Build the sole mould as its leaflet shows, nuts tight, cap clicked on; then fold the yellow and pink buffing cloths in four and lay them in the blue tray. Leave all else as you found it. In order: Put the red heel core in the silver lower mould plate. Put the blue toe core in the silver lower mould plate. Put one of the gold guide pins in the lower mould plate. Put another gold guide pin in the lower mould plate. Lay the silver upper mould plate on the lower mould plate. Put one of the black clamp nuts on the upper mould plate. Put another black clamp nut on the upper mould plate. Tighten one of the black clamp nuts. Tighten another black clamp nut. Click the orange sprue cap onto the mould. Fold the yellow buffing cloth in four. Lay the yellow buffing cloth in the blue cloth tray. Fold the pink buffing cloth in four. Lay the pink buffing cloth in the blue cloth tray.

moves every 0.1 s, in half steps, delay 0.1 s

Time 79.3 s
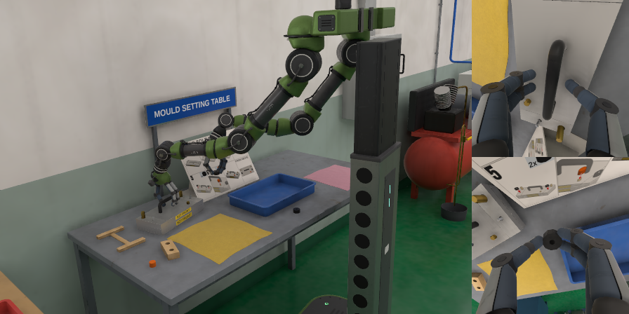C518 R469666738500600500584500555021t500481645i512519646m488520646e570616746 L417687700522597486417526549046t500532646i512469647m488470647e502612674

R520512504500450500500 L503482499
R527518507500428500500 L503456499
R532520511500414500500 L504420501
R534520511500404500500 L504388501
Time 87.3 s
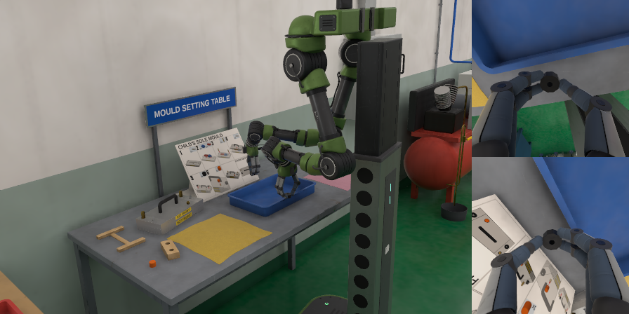C518 R513682776500600500531500405022t500481645i512519645m488520646e604631747 L544681704501600500584499554021t500521644i512482646m488482646e584627629

L369472536499420502500
L365488537499420502500
L364496539499420502500
L364500539499420502500
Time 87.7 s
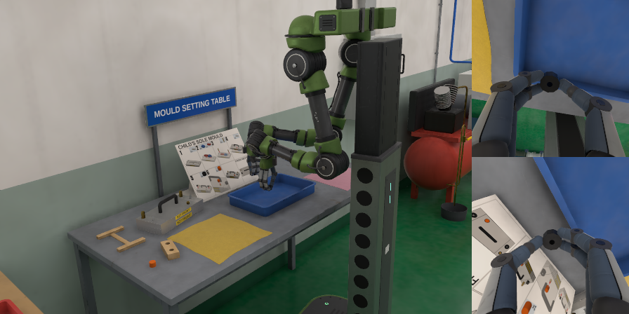C518 R513682776500600500531500405022t500481645i512519645m488520646e604631747 L522676710501600500551500586021t500521644i512482646m488482646e578632642

L365504541499420502500
L366510539501420503500
L369520538501422503500
L376526537501426503500
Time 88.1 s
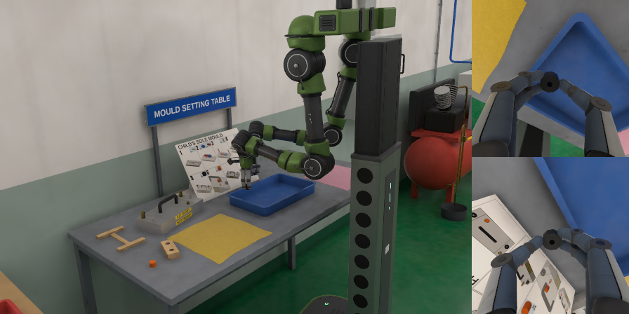C518 R513682776500600500531500405022t500481645i512519645m488520646e604632747 L499677717501600500507500600021t500521644i512482646m488482646e567634652

L397528532499438502500
L424524524499452502500
L455516515501470503500
hold
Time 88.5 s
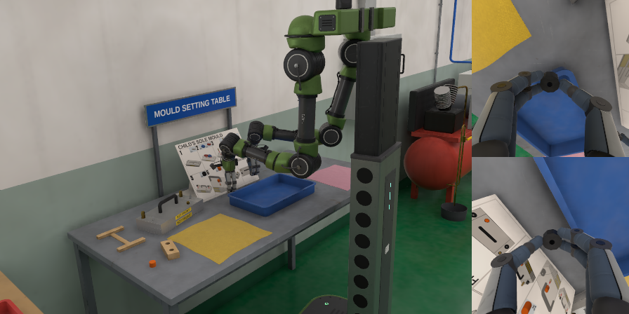C518 R513682776500600500531500405022t500481645i512519645m488520646e604632747 L482682722501600500473500596021t500521644i512482646m488482646e558634657

hold
hold
L502500501499500502500
hold
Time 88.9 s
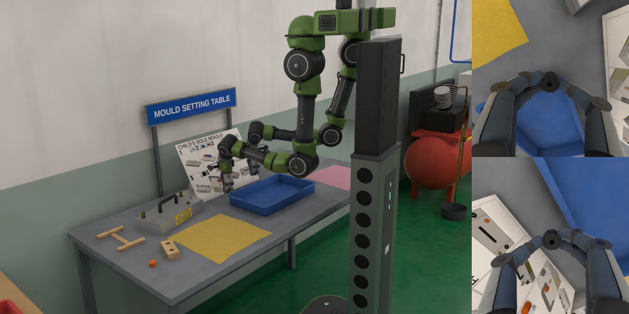C518 R513682776500600500531500405022t500481645i512519645m488520646e604632747 L481682722500600501469499595021t500521644i512482646m488482646e558634657

hold
hold
R503494499 L503494499
R503480499e500482500 L503480499e499482502
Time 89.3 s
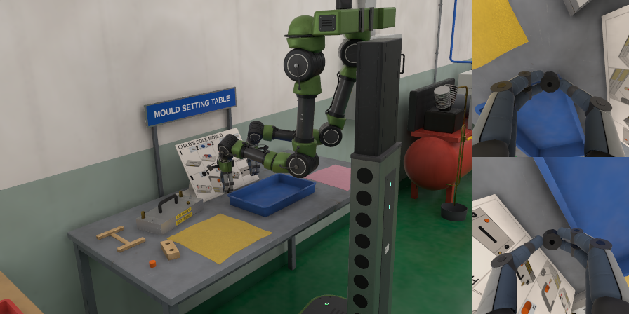C518 R513682776500600500531500405022t500481645i512519645m488520646e604632747 L481682722500600500469500595021t500521644i512482646m488482646e558634657

R503462499e500464500 L503462499e497464501
R503446499e500450500 L503444499e497450501
R503436499e500446500 L503436499e497446501
R503438499e500446500 L503436499e497446501
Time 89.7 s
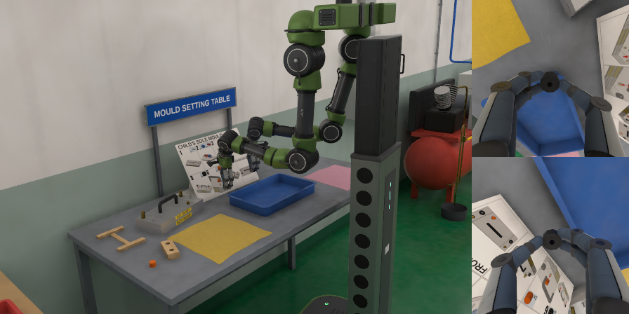C518 R513675776500600500531500405022t500481645i512519645m488520646e604625747 L481675722500600500469500595021t500521644i512482646m488482646e558628657

R502444501e500446500 L503444499e497446501
R502460501e500448500 L502460501e497448501
L502478501
hold
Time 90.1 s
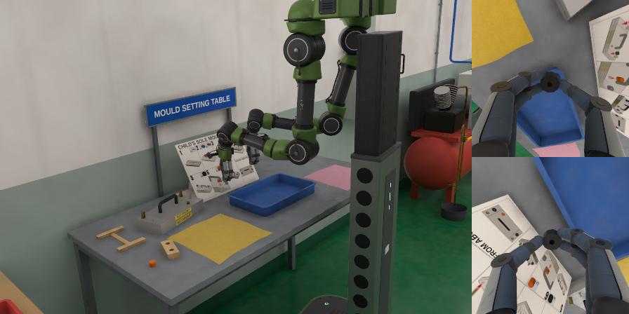C518 R513667776500600500531500405022t500481645i512519645m488520646e604617747 L481667722500600500469500595021t500521644i512482646m488482646e558619657

hold
hold
B500501500
B501507500
B503516500
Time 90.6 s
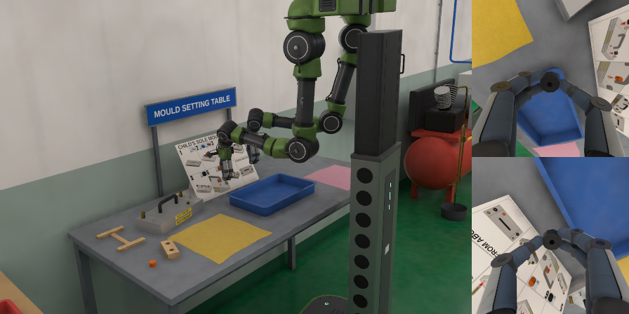C518 R513667776500600500531500405022t500481645i512519645m488520646e603616747 L480667722500600500469500595021t500521644i512482646m488482646e557619657

B505527500
B506536501
B507544501
B508550501
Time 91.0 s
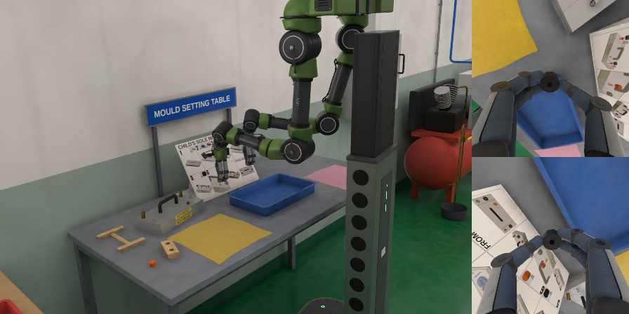C518 R504667768500600500531500405022t500481645i512519645m488520646e592616737 L472667714499600500469500595021t500521644i512482646m488482646e547619647

B509556500
B510560500
B511562501
B511562501
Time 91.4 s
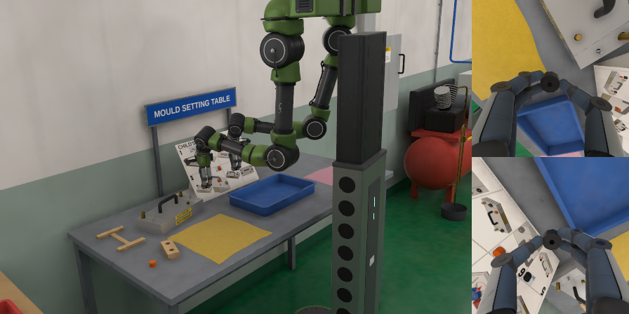C518 R483667748500600500531500405022t500481645i512519645m488520646e574616719 L451667694500600500469500595021t500521644i512482646m488482646e528619629

B510562501
B510560501
B509556501
B509551500
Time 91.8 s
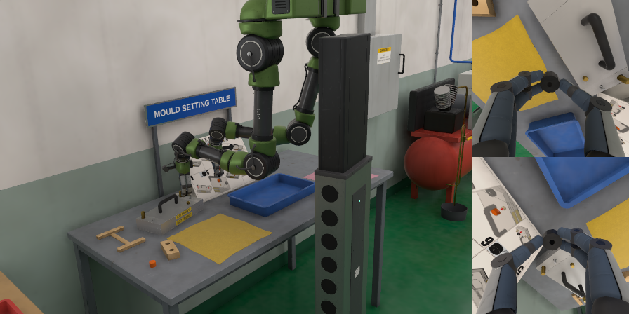C518 R466667731501600500532500405022t500481645i512519645m488520646e555616701 L434667677500600500468499595021t500521644i512482646m488482646e510619611

B507544500
B506536500
B504527501
B503518501
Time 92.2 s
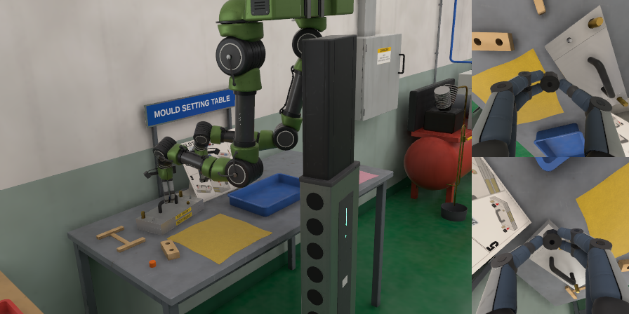C518 R453667718501600500532500405022t500481645i512519645m488520646e544616690 L421667664500600501468499595021t500521644i512482646m488482646e498619599

R506498502 B502509500
hold
hold
hold
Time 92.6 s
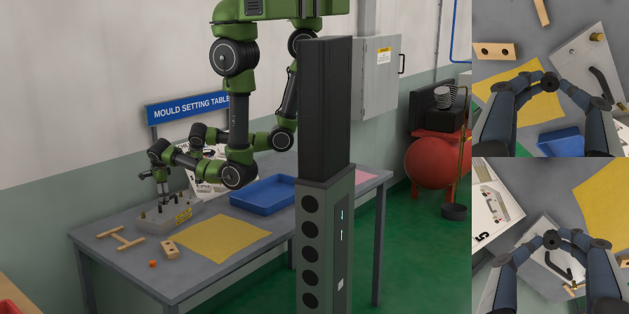C518 R450667716500600500532500405022t500481645i512519645m488520646e542616688 L418667662500600500468500595021t500521644i512482646m488482646e496619598

hold
hold
hold
hold
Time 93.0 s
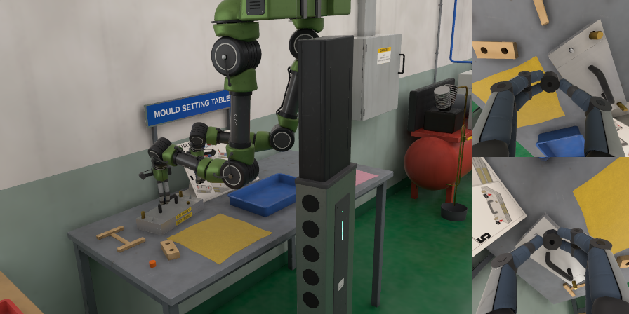C518 R451667717500600500532500405022t500481645i512519645m488520646e542616688 L419667663500600500468500595021t500521644i512482646m488482646e496619598

hold
hold
R487500512 L487500512
R470504522500498500500 L468502522500498500500
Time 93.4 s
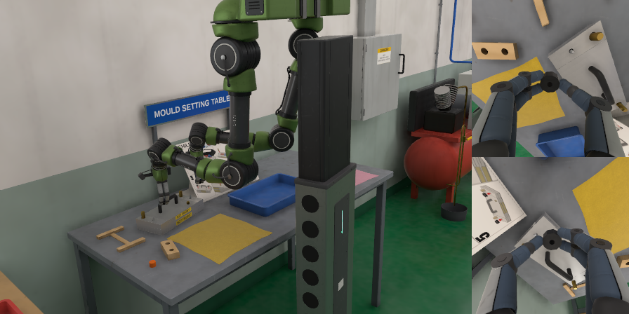C518 R450667716500600500532500405022t500481645i512519645m488520646e541616688 L418667662500600500468500595021t500521644i512482646m488482646e496619598

R452506535 L445504534
R443510540499498502500t500509497m500494499 L437506540t500490497i500510496m500511496
R451510537499498502500 L443508535500498500500
R466512525 L460512525
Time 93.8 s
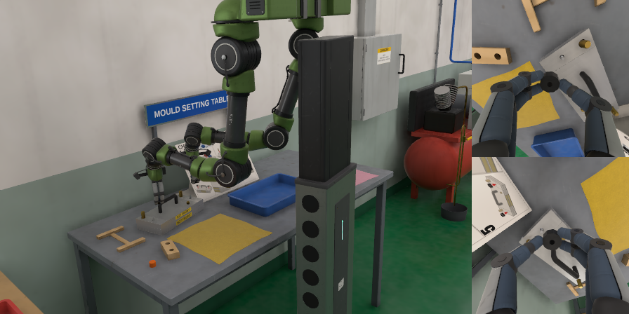C518 R442668722500600500533500405022t500481645i512519645m488521646e532613691 L410668668500600500468500595021t500521644i512482646m488483646e487618604

R481514514 L479514515
R493516506 L493516506
R499518502 L499518502
R502518501t500508498m500493498 L500518500
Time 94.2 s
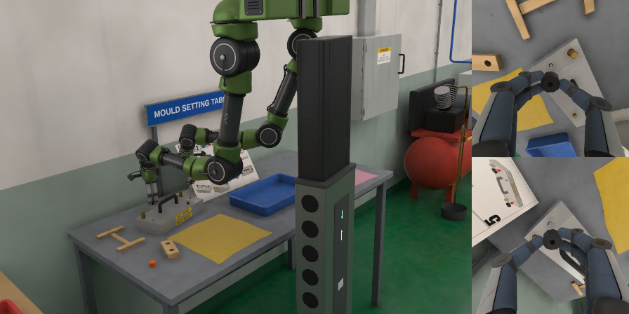C518 R439671725500600500533500406022t500481645i512520646m488521646e530612692 L406671671500600500467500594021t500521645i512482646m488483646e484617606

R502514501 L500514500
hold
R502502501 L502502501
hold
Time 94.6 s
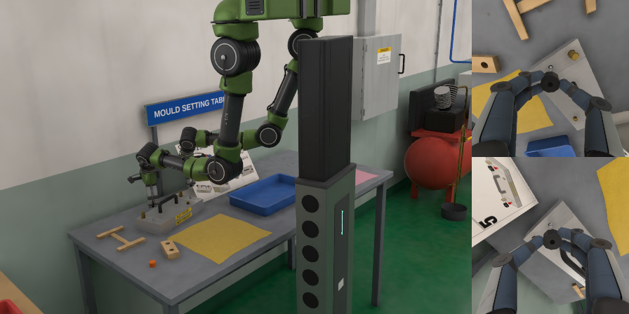C518 R439673725500600500533500406022t500481645i512520646m488521646e530612692 L405673671500600500467500594021t500521645i512482646m488483646e484617606

hold
hold
hold
hold
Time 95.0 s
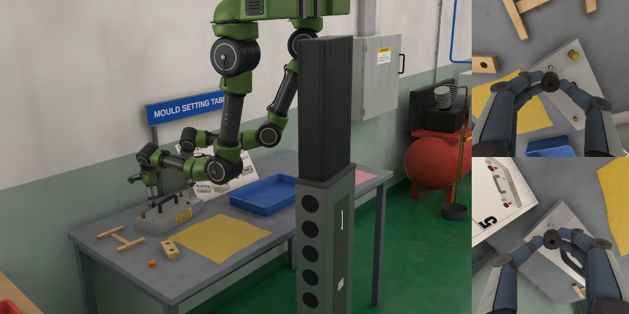C518 R439673725500600500533500406022t500481645i512520646m488521646e530612692 L405673671500600500467500594021t500521645i512482646m488483646e484617606

R502516501 L502516501
R504534501 L502534501
R506548502 L504550501498500499500
R504550501 L502554501
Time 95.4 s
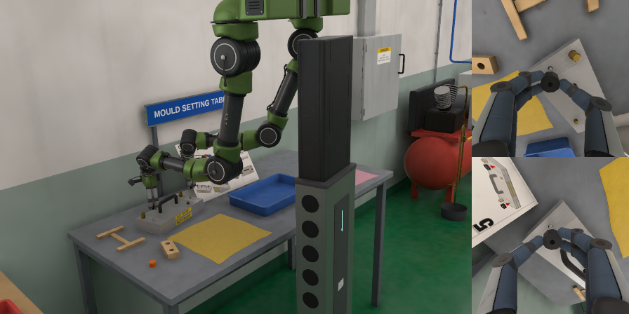C518 R439678725500600500533500406022t500481645i512520646m488521646e529612692 L405678671500600500467500594021t500521645i512482646m488483646e483617606

R504542501 L502544501
R504532501 L503534499
R503522499 L503522499
R503516499 L504518500
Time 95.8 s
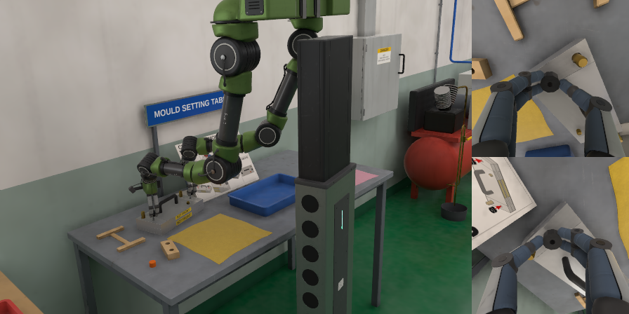C518 R439684725500600500533500406022t500481645i512520646m488521646e529612692 L405685671500600499467501594021t500521645i512482646m488483646e483617607

R503510499 L503510499
hold
Rt500509497i500493498m500492498
Rt500511496i500492498m500491497
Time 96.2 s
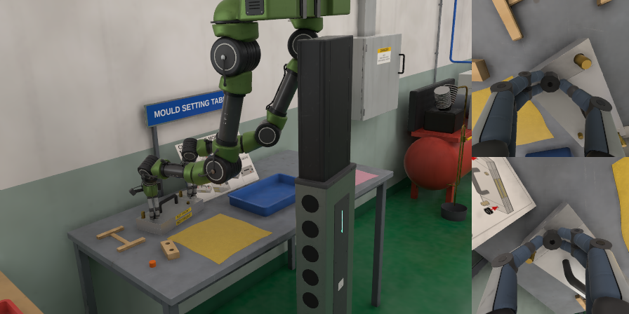C518 R439686725500600500533500406022t500481645i512519646m488521646e528612692 L405686671500600499467501594021t500521645i512482646m488483646e483617607

hold
hold
hold
R503508499 L504508500
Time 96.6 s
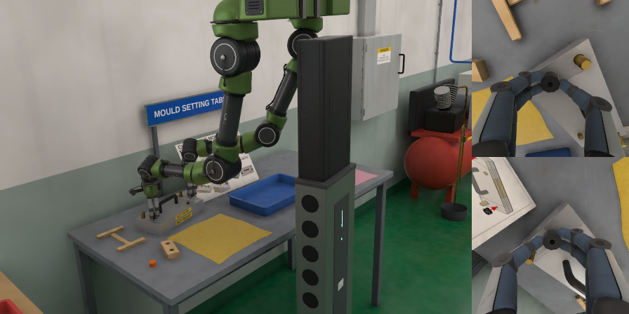C518 R439686725500600500533500406021t500481645i512519646m488521646e528612692 L405686671500600499467501594021t500521645i512482646m488483646e483617607

R503516499500504500500 L503518499500504500500
R503516499500528500500 L503518499500526500500
R505510498500556500500 L503510499502556501500
R505504498500592500500 L503502499500592500500t500489497i500509498m500509498
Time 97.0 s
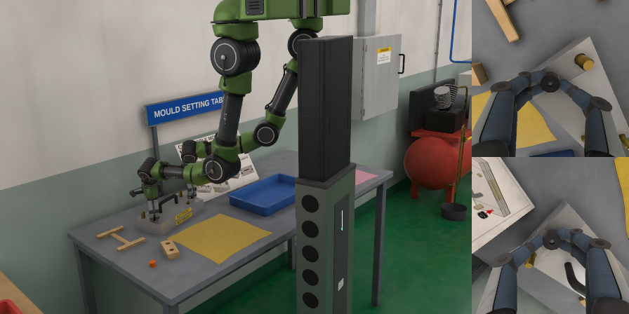C518 R439688725500600500521500402021t500481645i512519646m488520646e525610693 L405688671500600499478501598021t500521645i512482645m488484646e481617608

R506502496500620500500 L503502499500620500500
R506502496501636498500 L501502498500638500500
R506502496500642500500 L501504498503644499500
R507500494499644504500 L501502498501646498500
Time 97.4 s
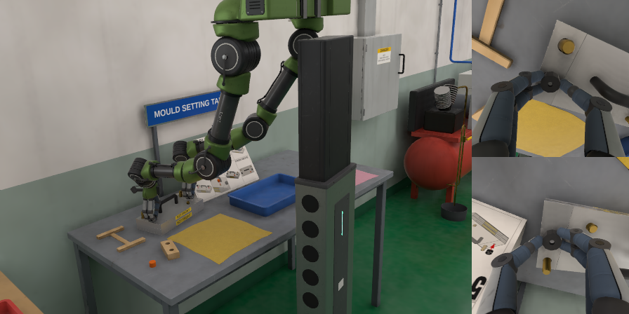C518 R439688725499600500452499412021t500481645i512518646m488520646e512602695 L405688671499600499548501588021t500521645i512482646m488484646e470613613

R507500494497644507500 L502502501501646498500
R507500494496644511500 L502502501499646497500
R507500494495646513500 L502502501499646497500
R505500493493646512500 L502502501499646497500
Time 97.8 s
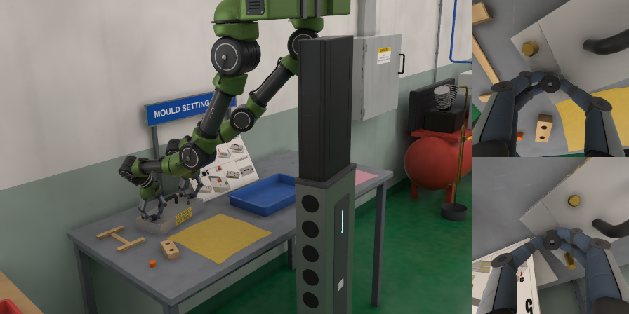C518 R440688724492600502404493475021t500482645i512519646m488521646e504595700 L405688671499600500597501525021t500522645i512483646m488484646e459607622

R503500493491648507500 L502502501499646497500
R500500494488648502500 L502502501499646497500
R500500496488648497500 L502502501498648499500
R497500497488646493500i500491497m500489497 L502502501498648499500
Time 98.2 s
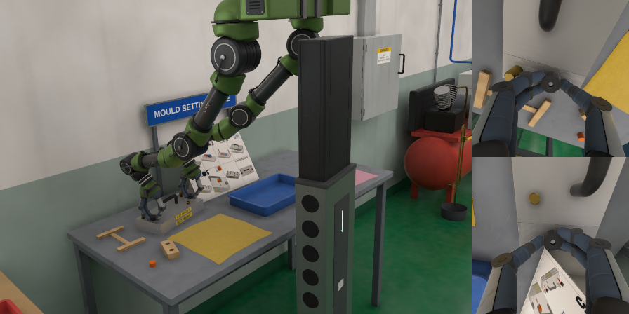C518 R440688724492600504417491555021t500482644i512520646m488522646e503594706 L405688671499600501584501446021t500522645i512483646m488484646e454601630

R496500499487646490500 L502502501498648499500
R496500499487646490500 L504502500498646499500
R498502499490646494500 L504502500497646501500
R500502500494646500500 L504502500497646501500
